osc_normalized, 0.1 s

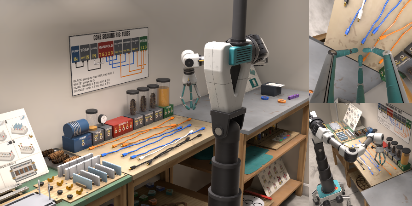R 512 -437 964, 0 -13 -99, 100 6 -1, 17, tips 0 -15 200, 13 7 199, -13 7 199. Base. Camera -890 1451 1634, 64 -72 -26, -75 -66 0

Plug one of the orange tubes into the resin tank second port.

[-0.001, -0.001, -0.039, 0.008, -0.001, 0.003, 0.80, 0.000, 0.000, 0.000, 0.000, 0.000, 0.000, 0.000, 0.000, 0.000, 0.000, 0.000, 0.000]
